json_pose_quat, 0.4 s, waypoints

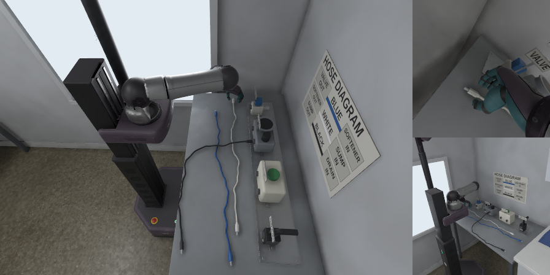R 459 420 38, 0 1 -100, 100 -1 0, 40, tips 15 19 124, 21 75 125, 4 74 125, -13 75 122, -28 78 109. Base. Camera 364 -591 975, -6 60 -80, 100 5 -4
{"arm": {"position": [0.459, 0.420, 0.038], "rotation": [0.005, -0.712, -0.702, -0.004], "gripper": 0.040, "thumb": [0.015, 0.019, 0.124], "index": [0.021, 0.075, 0.125], "middle": [0.004, 0.074, 0.125], "ring": [-0.013, 0.075, 0.122], "little": [-0.028, 0.078, 0.109]}, "base": [0.000, 0.000, 0.000]}

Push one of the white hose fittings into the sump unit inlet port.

{"arm": {"position": [0.459, 0.420, 0.013], "rotation": [0.007, -0.712, -0.702, -0.006], "gripper": 0.029, "thumb": [0.015, 0.024, 0.124], "index": [0.021, 0.068, 0.125], "middle": [0.004, 0.066, 0.125], "ring": [-0.013, 0.066, 0.122], "little": [-0.028, 0.071, 0.109]}}
